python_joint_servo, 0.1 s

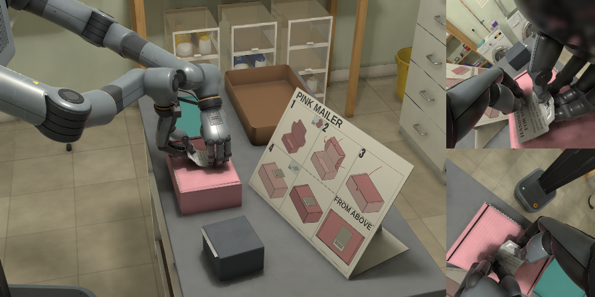R joints 64 21 -82 85 63 -71 -113, 559 67 112, 66 19 -73, -72 -12 -68, 0, tips 17 39 124, 24 51 124, 6 53 124, -13 49 121. L joints 43 31 -50 74 73 -53 -36, 624 57 94, 0 -1 -100, -36 93 -1, 0, tips 15 -46 121, 24 -51 124, 6 -51 124, -13 -52 121. Torso joints 781. Base. Camera 720 -1290 1044, -4 83 -56, 100 4 -1
right.servo_j([1.114, 0.362, -1.431, 1.478, 1.091, -1.239, -1.976])
right.gripper.move(0.000)
right.move_thumb(0.017, 0.039, 0.124)
right.move_index(0.024, 0.051, 0.124)
right.move_middle(0.006, 0.053, 0.124)
right.move_ring(-0.013, 0.049, 0.121)
left.servo_j([0.754, 0.535, -0.864, 1.297, 1.281, -0.918, -0.621])
left.gripper.move(0.000)
left.move_thumb(0.015, -0.046, 0.121)
left.move_index(0.024, -0.051, 0.124)
left.move_middle(0.006, -0.051, 0.124)
left.move_ring(-0.013, -0.052, 0.121)
torso.move(0.781)
base.move(0.000, 0.000, 0.000)

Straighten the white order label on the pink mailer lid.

right.servo_j([1.115, 0.360, -1.430, 1.475, 1.093, -1.240, -1.979])
right.move_thumb(0.018, 0.050, 0.120)
right.move_index(0.023, 0.044, 0.121)
right.move_middle(0.006, 0.051, 0.122)
left.servo_j([0.752, 0.530, -0.868, 1.285, 1.281, -0.916, -0.630])
left.move_thumb(0.020, -0.072, 0.107)
left.move_index(0.023, -0.035, 0.116)
left.move_middle(0.006, -0.042, 0.120)
